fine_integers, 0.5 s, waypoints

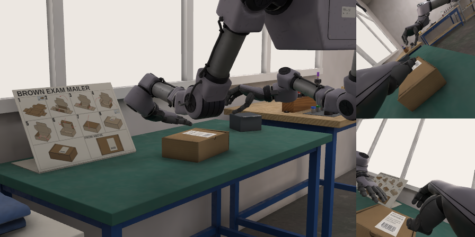R 585 -176 978, 36 63 -69, 70 31 64, 35, tips 15 22 124, 23 72 125, 5 72 125, -13 72 122, -33 72 109. L 581 92 882, 8 -28 -96, -28 91 -29, 28, tips 55 -104 74, 30 -141 100, 5 -153 102, -20 -144 98, -44 -122 86. Base. Camera -786 963 1221, 83 -54 -16, -55 -84 0
58485,-17647,97833,13632,25300,12247,3501,1529,2186,12415,2268,7151,12545,500,7222,12538,-1305,7248,12163,-3340,7248,10944,58081,9160,88155,-4605,30368,-4511,2808,5521,-10405,7403,2997,-14080,10024,500,-15347,10186,-2005,-14423,9804,-4423,-12185,8573,0,0,0

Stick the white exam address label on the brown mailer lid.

58470,-17582,97821,13629,25311,12263,3544,1528,2197,12415,2311,7154,12544,500,7229,12534,-1253,7270,12154,-3318,7270,10944,63553,3151,83711,-6220,29863,-4448,2821,5506,-10412,7402,3021,-14365,9606,500,-15350,10133,-1989,-14436,9800,-4442,-12197,8635,13,-13,1
